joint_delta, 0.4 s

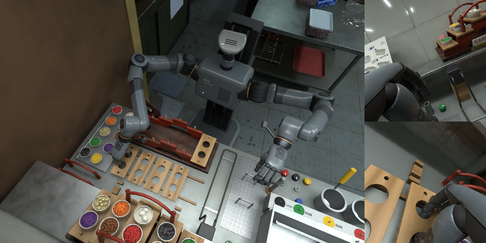R joints 99 65 -95 92 78 -61 62, 704 -229 814, -7 -1 -100, 98 -16 -6, 8, tips 16 29 124, 25 65 125, 6 44 71, -13 40 63. L joints 125 118 -100 108 -87 50 -145, 552 346 1021, 44 -19 -88, -89 -21 -41, 36, tips 17 -20 124, 26 -73 125, 6 -73 125, -15 -73 121. Torso joints 388. Base. Camera 980 220 1869, -49 -25 -84, -49 87 3

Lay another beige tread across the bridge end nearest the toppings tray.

R509501509493512486487492t501504499i500495499m500500496r500501497 L500500500500500500500499t500500500i500499500m500500500r500500500
